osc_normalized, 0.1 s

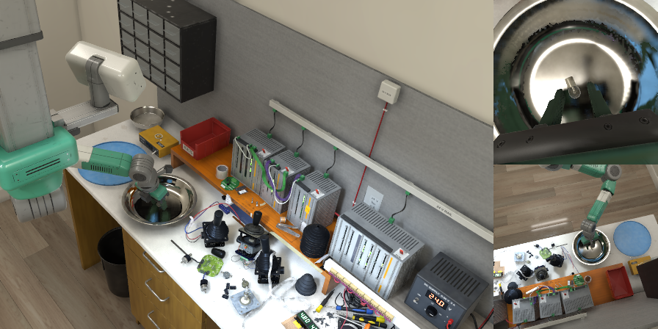R 446 132 781, 32 7 -95, 20 -98 0, 40. Camera -295 -978 2050, 57 53 -63, 73 -68 8

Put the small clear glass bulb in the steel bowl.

[-0.006, 0.000, 0.071, 0.000, 0.000, 0.000, 0.28]
